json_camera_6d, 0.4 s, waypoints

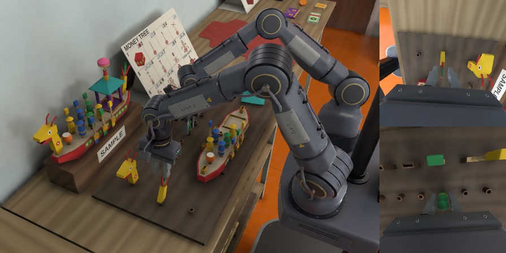R -5 5 1410, 0 76 65, 44 -58 68, 31. L -83 132 1105, -1 76 65, -90 -29 33, 25. Base. Camera 1746, 0 -76 -65
{"right": {"position": [-0.005, 0.005, 1.410], "rotation": [-0.898, -0.286, 0.333, 0.439, -0.581, 0.685], "gripper": 0.031}, "left": {"position": [-0.083, 0.132, 1.105], "rotation": [-0.446, 0.582, -0.680, -0.895, -0.294, 0.335], "gripper": 0.025}, "base": [0.000, 0.000, 0.000]}

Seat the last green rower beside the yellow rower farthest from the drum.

{"right": {"position": [-0.005, 0.005, 1.410], "rotation": [-0.894, -0.291, 0.340, 0.447, -0.579, 0.682], "gripper": 0.019}, "left": {"position": [-0.083, 0.132, 1.105], "rotation": [-0.446, 0.582, -0.680, -0.895, -0.294, 0.335], "gripper": 0.025}, "base": [0.000, 0.000, 0.000]}
